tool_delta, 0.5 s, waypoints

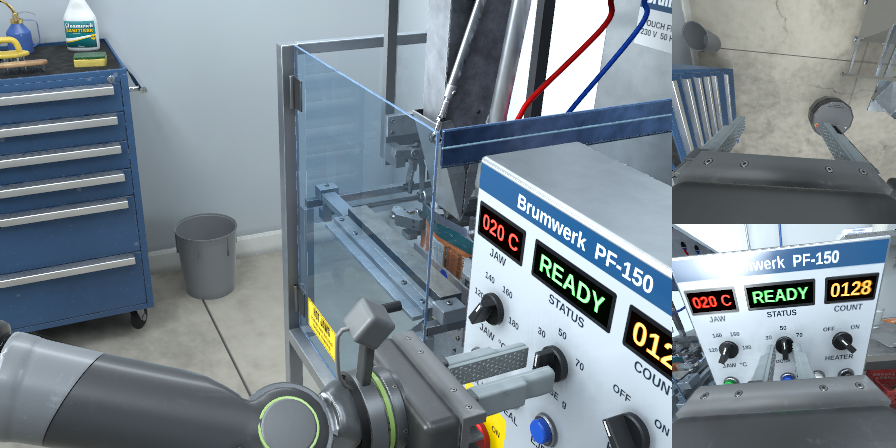R 154 371 499, 92 -1 38, 38 0 -92, 24. L -418 179 1713, 0 100 0, 39 0 -92, 110. Camera 600, 0 44 90, 100 -1 0

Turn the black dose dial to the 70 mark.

R500500507500500500476 L500500500500500500500
